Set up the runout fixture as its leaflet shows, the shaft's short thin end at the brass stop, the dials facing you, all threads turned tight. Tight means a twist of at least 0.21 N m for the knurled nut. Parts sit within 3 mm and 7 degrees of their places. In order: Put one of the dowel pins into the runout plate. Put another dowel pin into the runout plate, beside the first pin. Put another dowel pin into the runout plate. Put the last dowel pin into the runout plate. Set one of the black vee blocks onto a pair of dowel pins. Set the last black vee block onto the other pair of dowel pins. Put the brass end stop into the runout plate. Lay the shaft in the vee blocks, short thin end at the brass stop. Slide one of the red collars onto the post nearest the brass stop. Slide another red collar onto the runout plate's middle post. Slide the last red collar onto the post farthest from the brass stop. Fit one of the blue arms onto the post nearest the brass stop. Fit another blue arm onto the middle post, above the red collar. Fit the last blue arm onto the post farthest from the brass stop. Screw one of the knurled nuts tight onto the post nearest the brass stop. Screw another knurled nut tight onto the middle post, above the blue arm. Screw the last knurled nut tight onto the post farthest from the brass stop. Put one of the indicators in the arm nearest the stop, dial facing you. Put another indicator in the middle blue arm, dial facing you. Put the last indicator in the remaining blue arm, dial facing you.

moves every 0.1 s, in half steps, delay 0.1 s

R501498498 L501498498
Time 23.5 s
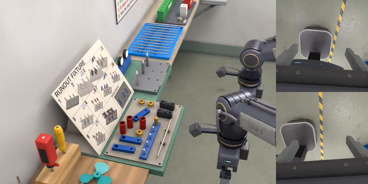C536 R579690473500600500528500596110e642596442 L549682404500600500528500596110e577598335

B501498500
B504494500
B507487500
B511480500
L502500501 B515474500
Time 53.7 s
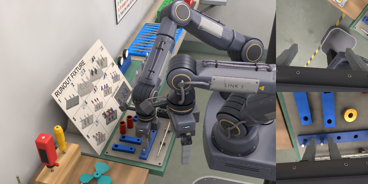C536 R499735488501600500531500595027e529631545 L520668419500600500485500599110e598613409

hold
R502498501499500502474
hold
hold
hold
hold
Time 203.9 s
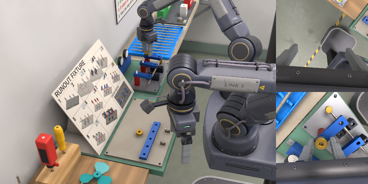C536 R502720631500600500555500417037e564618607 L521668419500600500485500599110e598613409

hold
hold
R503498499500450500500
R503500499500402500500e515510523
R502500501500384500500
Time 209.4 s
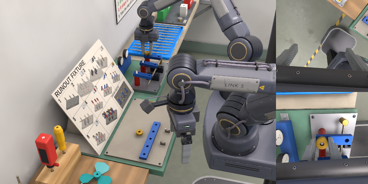C536 R502720631500600500594500466027e566621612 L521668419500600500485500599110e598613409

R503498499500612500500
R504498500500570500500
R504498500500526500500
hold
hold
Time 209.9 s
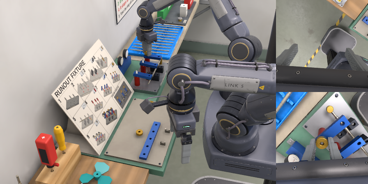C536 R502720631500600500556500417027e563619607 L521668419500600500485500599110e598613409

R503498499501520498500e499502502
R503498499501536498500
R503498499500528500500
hold
R503498499500502500500
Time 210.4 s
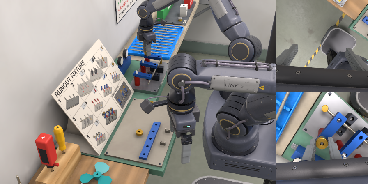C536 R502720631500600500540500408027e563619607 L521668419500600500485500599110e598613409

hold
hold
hold
R503498499500500500510
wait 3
R501496498
R500486500
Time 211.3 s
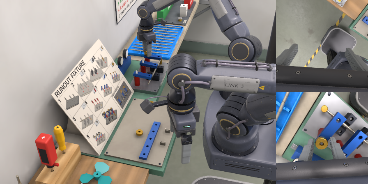C536 R502720631500600500540500408037e563618607 L521668419500600500485500599110e598613409

R501474498
R502462488500490500500
R503458475500478500509
R505472459500464500500
R505492442498448499500
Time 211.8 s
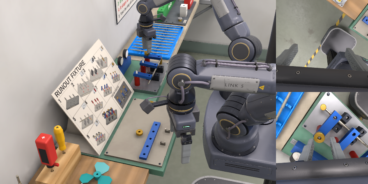C536 R502713628500600500547500412037e566615605 L520668419500600500485500599110e598613409

R504504422498432499500
R504508407500418500500
R506510402500412500500
R505512399500408500500e499498497
R506512397498408499500
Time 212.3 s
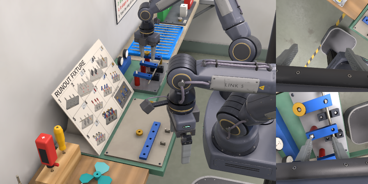C536 R503714607500600500591500458046e567612601 L521668419500600500485500599110e598613409

R507510400498410499500
R506510397498408499500
R504512401500412500500
R504512396499408502500
R506512402498412499500e467516491
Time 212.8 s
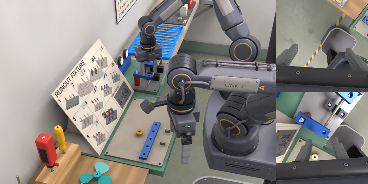C536 R503717579500600501590499543046e563612599 L521668419500600500485500599110e598613409

R507516406498416499500e461522491
R504520418500426500500e458522488
R505536438500444500500
R505552455498460499500
R502548477498480499500
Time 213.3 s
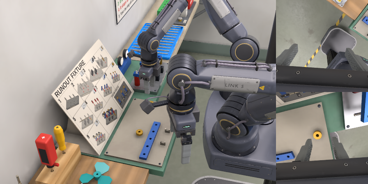C536 R504723556500600501539499592046e552618596 L521668419500600500485500599110e598613409

R503532493499492502500
R502516501
hold
R502498501
hold
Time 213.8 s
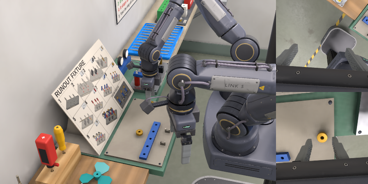C536 R504731553500600500530500595046e547622595 L520668419500600500485500599110e598613409

hold
hold
R502508501
R502518501500502500500
R502528501
R504530501
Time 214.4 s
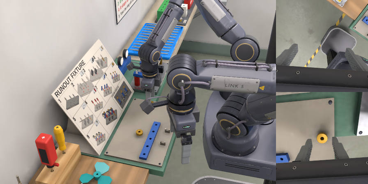C536 R504733553500600500530500595046e546623594 L521668419500600500485500599110e598613409

R504526501
R502518501
R502510501
hold
hold
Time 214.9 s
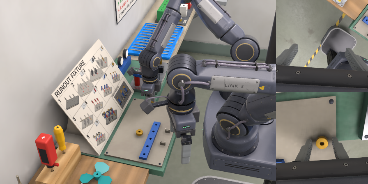C536 R504739553500600500531500595046e542626594 L520668419500600500485500599110e598613409

R502498501500500500460
R502498501500500500460
R502498501500500500460
hold
R502498501500500500460
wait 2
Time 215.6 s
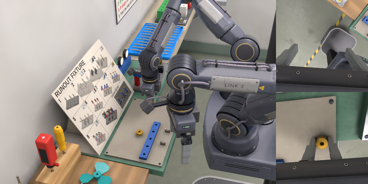C536 R504739553500600500531500595027e542626594 L520668419500600500485500599110e598613409

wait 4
R502486501
R501468503500498500500
R501442509500486500500
R501424520500472500500e547474529
R498428538498446499500
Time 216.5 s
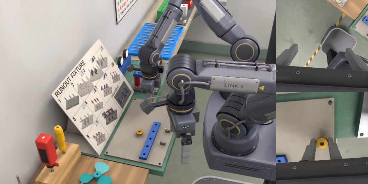C536 R504733554500600500527500596027e546622595 L520668419500600500485500599110e598613409

R493446555498420499500
R492466564500406500500
R492478564500404500500
R492484564500402500500e528520545
R492484564500404500500e526522542
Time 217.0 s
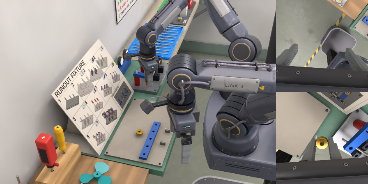C536 R502720568501600500457501590027e558621606 L521668419500600500485500599110e598613409

R494484564502402501500e527520541
R494484564501402503500
R492486564499402502500
R493486562500404500500
R493484562500404500500
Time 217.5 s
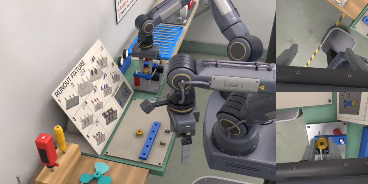C536 R500716585500600500402500521027e565627617 L521668419500600500485500599110e598613409

R492484564500404500500e521526530
R492484564500402500500e519530529
R492484564500402500500e518528526
R493484562501404503500e517526524
R495486558499410502500
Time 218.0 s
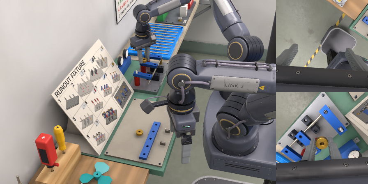C536 R498712602501600500422500437027e571634624 L521668419500600500485500599110e598613409

R496492548500428500500
R497500535500446500500
R499514519502468501500
R501522509502484501500
R502516501500494500500
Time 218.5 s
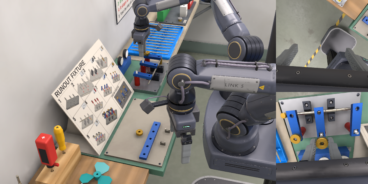C536 R497711614500600500470500404027e572639628 L521668419500600500485500599110e598613409

hold
hold
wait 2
R502506501499498502500
R502514501
R503518499
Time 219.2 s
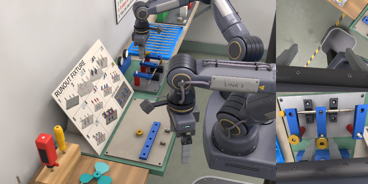C536 R497715614500600499474499404027e572641628 L521668419500600500485500599110e598613409

R501516498
R501516498
R501512498502508501500
R502506501500548500500e500500500
R502500501499592502500
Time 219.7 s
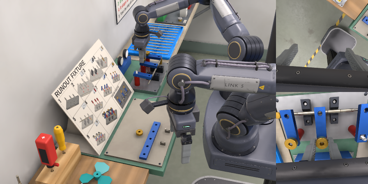C536 R497719614500600500468500405027e572642629 L521668419500600500485500599110e598613409

R502500501500614500500
R502500501500618500500e496478488
R502500501500618500500
R502500501500616500500
R502500501500616500500e495478485
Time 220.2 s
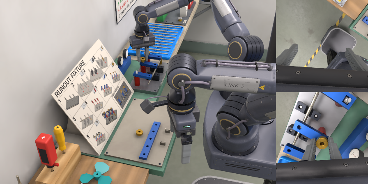C536 R497719614499600500402499480027e571637626 L521668419500600500485500599110e598613409

R502500501500618500500
R502500501500616500500
R502500501500616500500e495482485
R502500501500618500500
R502500501500616500500
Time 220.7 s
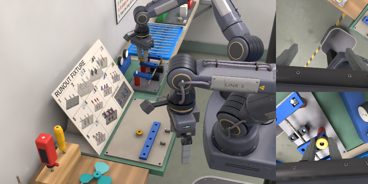C536 R497719614500600501437499578027e569631621 L521668419500600500485500599110e598613409

R502500501500618500500
R503500499500618500500e494482483
R503500499499618502500
R503500499499616502500
R503500499498616499500
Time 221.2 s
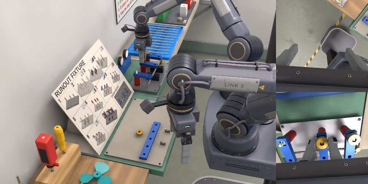C536 R497719614500600501541500591027e567626616 L521668419500600500485500599110e598613409

R503498499498616499500e492488482
R503498499500618500500
R503498499500618500500
R503498499500616500500
R503498499500618500500e492486482
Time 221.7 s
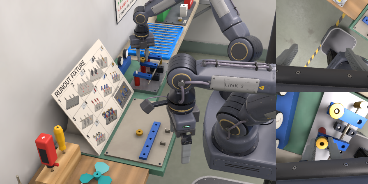C536 R497719614500600500600500506027e564621610 L520668419500600500485500599110e598614409

R502498501500618500500
R502498501500610500510
R502498501500568500500
hold
hold
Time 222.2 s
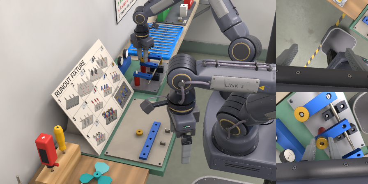C536 R497719614500600500570500429034e562618605 L520668419500600500485500599110e598613409

hold
hold
R503500499499452502500
R503500499499404502500
R502498501502386501500e511516526
R502498501502384501500
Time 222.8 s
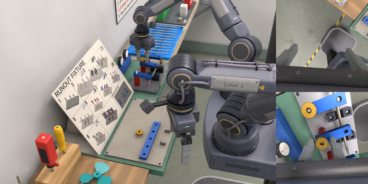C536 R497719614500600499590500456037e563619607 L520668419500600500485500599110e598613409

R502500501500382500500
R503500499500386500500
R503498499500386500500e508518523
R503498499500384500500
R502498501500384500500
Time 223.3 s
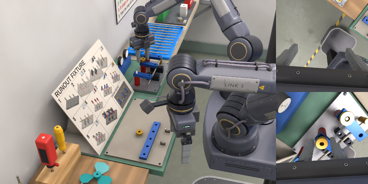C536 R497719614500600500581500559037e566623613 L520668419500600500485500599110e598613409

R500498500502384501500e508520523
R501500498502384501500
R503500499500386500500
R503500499500384500500
R502498501500384500500e509522521
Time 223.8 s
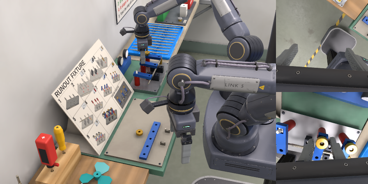C536 R497719614500600500486500599037e568628619 L521668419500600500485500599110e598613409

R502498501500384500500
R502498501500382500500
R503498499500386500500e506522517
R501498498502384501500
R502500501502382501500
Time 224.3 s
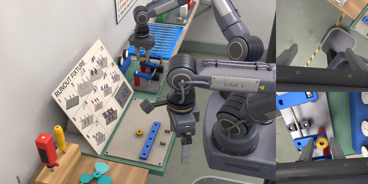C536 R497719614500600500406500534037e570634624 L521668419500600500485500599110e598613409

R503500499500384500500e507524516
R503500499500384500500
R502498501500382500500
R503498499500382500500e505526515
R501498498500392500463
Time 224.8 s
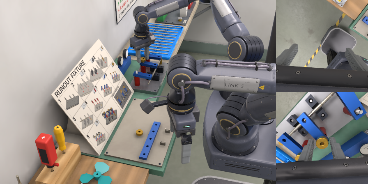C536 R497719614500600500419500441037e571640627 L521668419500600500485500599110e598613409

R502498501500432500500
hold
hold
hold
hold
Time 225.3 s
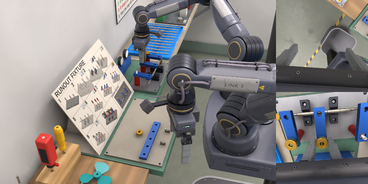C536 R497719614500600500469500405027e571643629 L520668419500600500485500599110e598613409

R502500501500508500500
R502500501500548500500
R502500501500592500500e498484493
R502500501500612500500
R502500501500618500500e498478489
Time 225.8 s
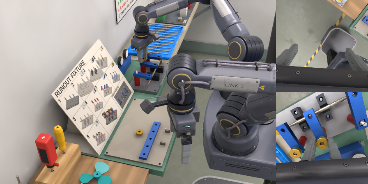C536 R497719614500600500430500428027e571641628 L521668419500600500485500599110e598613409

R502500501500618500500
R502500501500616500500
R502500501500616500500e495480485
R502500501500618500500
R502500501500618500500
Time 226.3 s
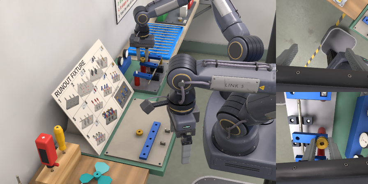C536 R497719614500600500404500528027e570635624 L521668419500600500485500599110e598613409

R502500501500618500500e493480484
R502500501500618500500
R502500501500618500500
R502500501500618500500
R502500501500616500500e494484483
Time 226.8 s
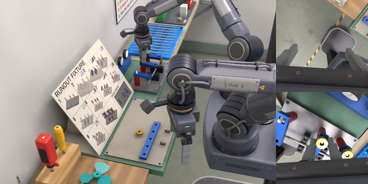C536 R497719614500600500482500598027e568629619 L521668419500600500485500599110e598613409

R502500501500616500500
R502500501500616500500
R502500501499616502500
R502500501499618502500e494484483
R502500501498618499500
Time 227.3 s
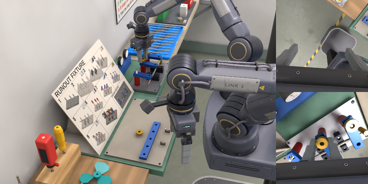C536 R497719614500600500571500570027e566624614 L521668419500600500485500599110e598613409

R502500501498618499500
R502500501500618500500
R502500501502616501500e493486480
R502500501500618500500
R502500501500610500510
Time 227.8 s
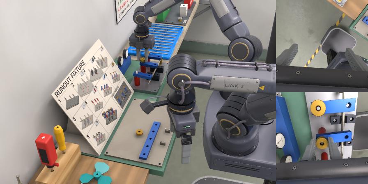C536 R497719614500600500591500459027e563620608 L521668419500600500485500599110e598613409

R502500501500568500500
R502500501500526500500
hold
hold
hold
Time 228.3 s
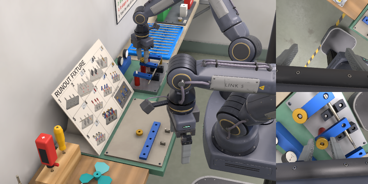C536 R497720614500600500566500425037e562618605 L521668419500600500485500599110e598613409

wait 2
R503498499502452501500
R503498499502404501500
R503498499500384500500e513516528
R502500501500380500500
R502500501500384500500
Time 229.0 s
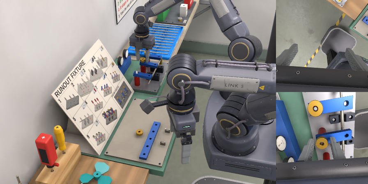C536 R497719614500600500593501463037e563620608 L520668419500600500485500599110e598613409

R503498499500384500500
R502498501500382500500e512520524
R502498501500384500500
R503500499500384500500
R501498498500384500500
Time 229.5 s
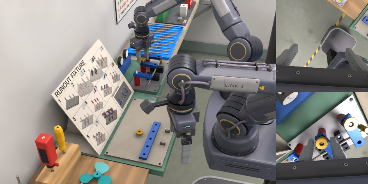C536 R497719614500600500568500573037e566624614 L521668419500600500485500599110e598614409

R503498499500384500500e508520523
R502498501502384501500
R502500501502382501500
R501500498500382500500e507524522
R503498499500384500500
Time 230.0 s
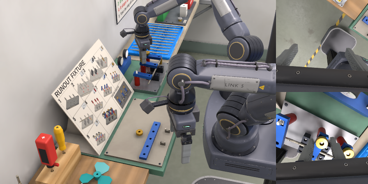C536 R497719614500600500466500594037e568629620 L521668419500600500485500599110e598613409

R502500501500384500500
R502500501500384500500e506524517
R503498499500384500500
R502498501502384501500
R501498498501382503500e507524516
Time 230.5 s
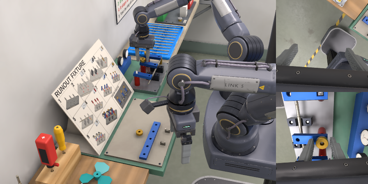C536 R497719614500600500401500514037e570635625 L521668419500600500485500599110e598613409

R503500499500384500500
R502500501500382500500
R502498501500384500500e503524514
R503498499500392500463
R503498499502430501500
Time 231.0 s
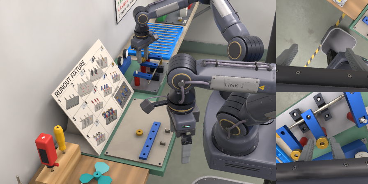C536 R497719614500600500442500419037e571642628 L520668419500600500485500599110e598613409

hold
R502498501500496500500
hold
hold
R502498501500508500500
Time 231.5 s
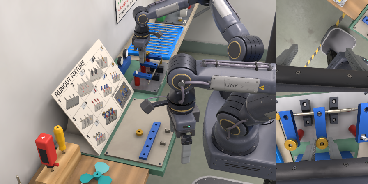C536 R497719614500600500470500405027e571643629 L521668419500600500485500599110e598613409

R502498501499548502500e501496498
R502498501499592502500
R502498501500616500500
R502498501500620500500e496478488
R502500501500620500500
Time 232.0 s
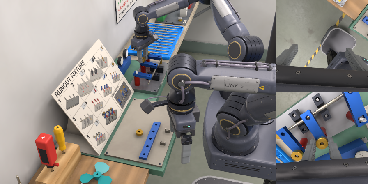C536 R497719614500600500424500435027e571640627 L521668419500600500485500599110e598613409

R502500501500616500500
R502498501500618500500
R502498501500616500500e497480486
R502498501500616500500
R502498501500620500500
